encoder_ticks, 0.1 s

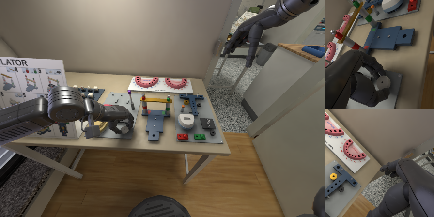R joints 136 64 -86 95 -90 92 -149, 507 -358 1107, 0 0 -100, 100 0 0, 96, tips 15 -12 123, 21 106 124, 4 106 125, -13 107 122, -28 104 102. L joints 95 48 -81 120 81 -60 13, 451 75 851, 0 0 -100, -50 87 0, 24, tips 16 -26 124, 23 -65 125, 7 -65 125, -9 -40 61, -21 -40 55. Torso joints 168. Base. Camera 172 -19 1248, 67 -16 -72, -20 -98 4
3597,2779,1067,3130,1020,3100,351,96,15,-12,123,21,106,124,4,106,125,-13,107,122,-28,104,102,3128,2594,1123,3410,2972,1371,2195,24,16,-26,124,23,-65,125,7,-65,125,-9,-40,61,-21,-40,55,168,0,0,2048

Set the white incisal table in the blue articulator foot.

3597,2779,1067,3130,1020,3100,351,96,15,-12,123,21,106,124,4,106,125,-13,107,122,-28,104,102,3128,2594,1123,3410,2972,1371,2195,10,16,-41,120,22,-59,124,6,-57,122,-9,-40,58,-21,-40,53,168,0,0,2048
